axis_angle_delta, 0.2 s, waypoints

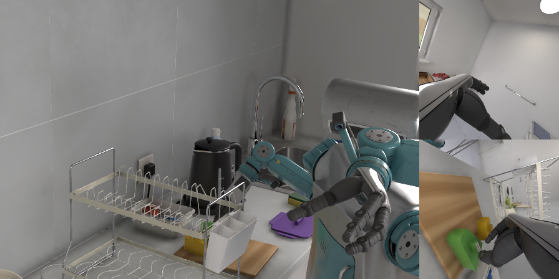R 232 -570 93, 47 -30 -83, 54 84 0, 11, tips 15 28 124, 15 64 125, 7 44 74. L 387 478 564, 89 30 -34, 27 -95 -13, 96, tips 15 12 123, 21 -106 124, 4 -106 125. Base. Camera 750 1255 956, -24 -92 -32, -97 24 5

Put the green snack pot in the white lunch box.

right position: 0.2 0.0 -2.0; gripper: 1.1; thumb: 0.0 0.0 0.0; index: 0.0 0.0 0.0; middle: 0.0 -0.1 -0.1
left position: 0.0 0.0 0.0
